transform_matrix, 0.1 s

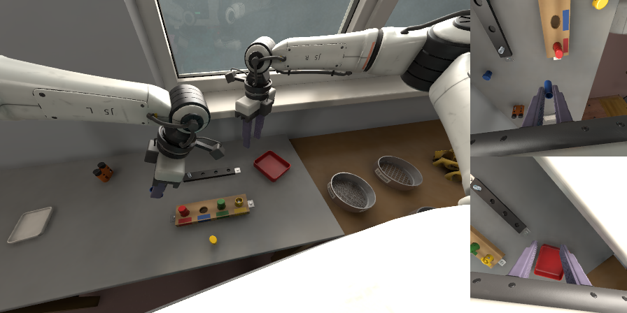R 510 -201 113, 0 0 -100, 52 -86 0, 50. L 398 112 124, 6 50 -86, -99 11 0, 18. Base. Camera 144 -23 493, 62 -19 -76, -30 -95 0
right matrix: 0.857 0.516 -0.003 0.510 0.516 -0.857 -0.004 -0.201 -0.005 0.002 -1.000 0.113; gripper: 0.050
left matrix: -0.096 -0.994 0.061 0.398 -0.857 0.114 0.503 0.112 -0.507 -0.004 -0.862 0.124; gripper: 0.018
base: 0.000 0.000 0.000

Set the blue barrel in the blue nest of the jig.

right matrix: 0.857 0.516 -0.003 0.510 0.516 -0.857 -0.003 -0.200 -0.004 0.001 -1.000 0.113
left matrix: -0.097 -0.994 0.059 0.377 -0.860 0.114 0.498 0.064 -0.501 -0.002 -0.865 0.122; gripper: 0.013
